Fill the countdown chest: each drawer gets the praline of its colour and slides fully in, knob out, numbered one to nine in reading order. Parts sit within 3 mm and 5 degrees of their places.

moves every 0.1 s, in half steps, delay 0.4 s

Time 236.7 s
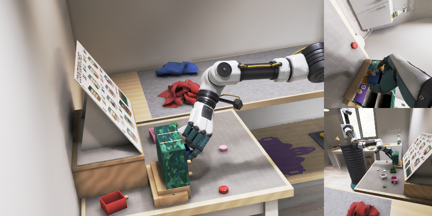C523 R502664551440580495510501400038t515510624i515583626m506544574r490541564l478540557e605618582

R501498513500498498500t500504500i500497500m499500500
R499498514499498498500t500509499i501492499m500500498r500500498l500500498
R500498515499498496500t500501500i500498500m500501500r500500501l500500501
R502498517501496496500t500505499i500493499m500500499r500500499l500500499
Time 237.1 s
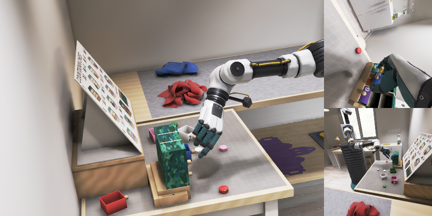C523 R508664553440580495510501401033t515513624i515579626m506543574r490540566l479539559e610617589

R502498517t500502500i500499500m500500502r500500501l500500501
R500496516500498498500t500504500i500496500m500499500
R499496512i500500501m500500501
R496498507t500504500i500495500
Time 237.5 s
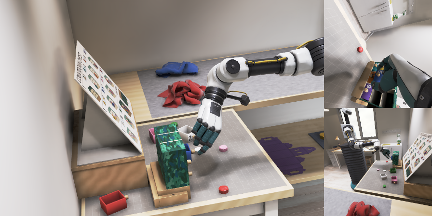C523 R507665556443582493512501401027t515518624i515575625m506544573r490540566l479539559e608616589

R494496500t500499500i499500500
R490496498t500499500
R490496498500498500500i500502500
R490496498
